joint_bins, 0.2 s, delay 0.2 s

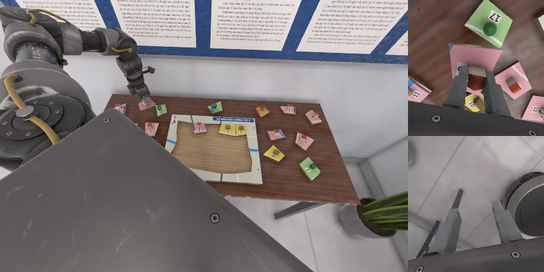R joints 96 71 -123 108 -64 -6 -141, 400 -498 882, 0 0 -100, -100 6 0, 44. L joints 86 80 -115 84 -62 2 -98, 371 647 859, 0 0 -100, -22 -97 0, 21. Torso joints 787. Base. Head 40 57. Camera 103 45 1469, 41 35 -84, 64 -77 0

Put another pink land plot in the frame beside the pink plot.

128 128 128 128 128 128 128 101 120 124 137 149 125 118 226 31 128 128 128 128 128 128
